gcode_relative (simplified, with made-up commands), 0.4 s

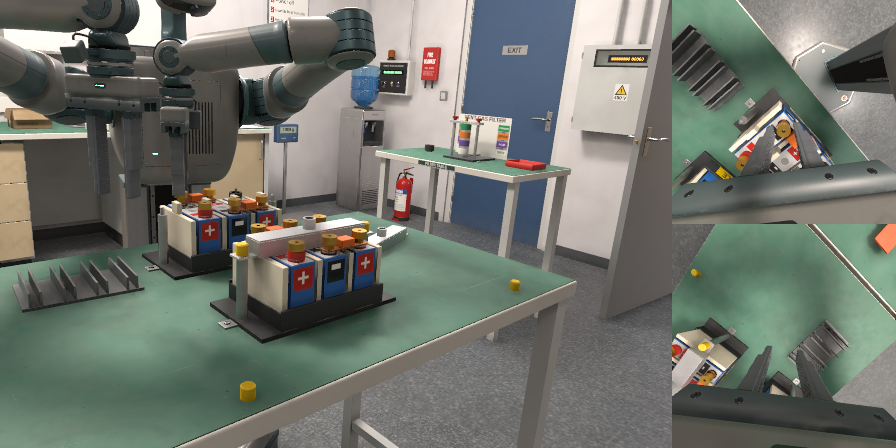R 584 -201 202, 0 0 -100, -71 -71 0, 44. L 334 -54 146, 1 1 -100, -93 36 0, 35. Base. Camera 1440 -287 378, -85 46 -26, 47 88 5

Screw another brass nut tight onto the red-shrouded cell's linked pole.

T2 G91 G1 X0.5 Y-0.3 Z0.2 A0.1 B0.2 C51.0 S35.4
